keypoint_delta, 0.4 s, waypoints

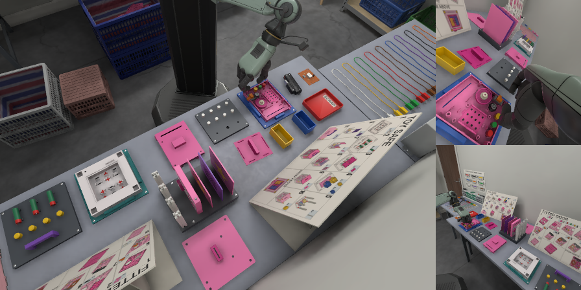R 137 699 594, 2 100 -1, -79 1 -61, 19, tips 22 30 129, 23 83 131, 8 52 89, -13 48 79. Base. Camera 770, 1 89 45, 100 -1 0

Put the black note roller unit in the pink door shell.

R530502509487501521509500482t500494500i499506499m499500499r500500500 B500500500
